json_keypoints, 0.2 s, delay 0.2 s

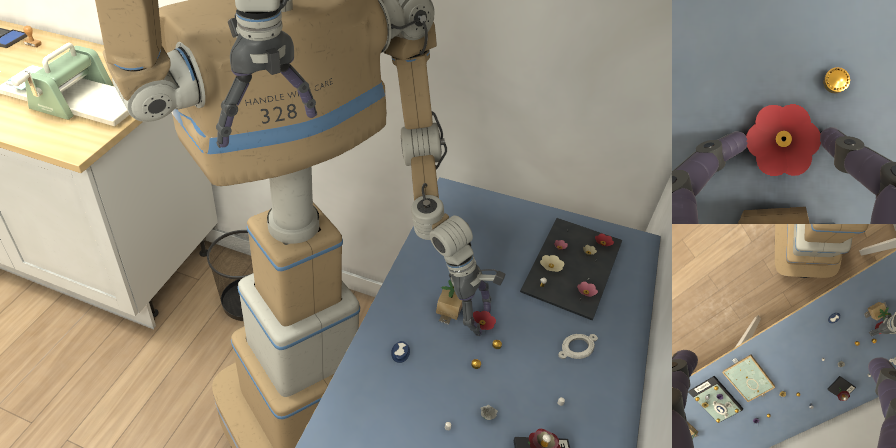R 299 -176 608, 0 0 -100, 0 100 0, 126, tips 0 -74 146, 0 74 147. L 432 244 18, 35 23 -91, 54 -84 0, 55, tips 0 36 146, 0 -36 147. Base. Camera 1043 -509 1148, -63 38 -68, 52 85 0
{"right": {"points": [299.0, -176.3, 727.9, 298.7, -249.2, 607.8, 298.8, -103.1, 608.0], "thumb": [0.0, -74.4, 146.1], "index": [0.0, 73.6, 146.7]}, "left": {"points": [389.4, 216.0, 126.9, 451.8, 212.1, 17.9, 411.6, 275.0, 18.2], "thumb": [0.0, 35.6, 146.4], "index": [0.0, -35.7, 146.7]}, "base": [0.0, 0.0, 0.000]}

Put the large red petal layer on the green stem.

{"right": {"points": [298.9, -176.1, 727.9, 298.7, -249.0, 607.8, 298.8, -102.9, 608.1]}, "left": {"points": [389.5, 216.6, 132.9, 447.9, 219.0, 23.9, 415.8, 269.2, 24.2], "thumb": [0.0, 33.8, 146.5], "index": [0.0, -32.3, 146.3]}, "base": [0.1, 0.0, 0.000]}
